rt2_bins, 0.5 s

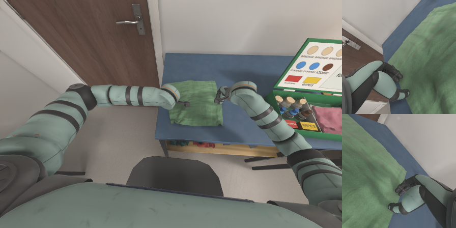R 508 -207 834, 0 0 -100, 100 1 0, 29, tips 13 18 105, 18 60 105, 3 61 105. L 469 50 834, -1 0 -100, -99 -14 1, 30, tips 13 -18 104, 18 -61 105, 3 -61 106. Base. Head 6 54. Camera 133 6 1341, 46 6 -88, 10 -99 -1

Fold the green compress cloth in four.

0 128 128 124 128 128 128 161 128 128 128 128 128 128 128 128 128 128 129 125 128 128 128 159 128 128 128 128 128 128 128 128 128 128 128 128 128 128
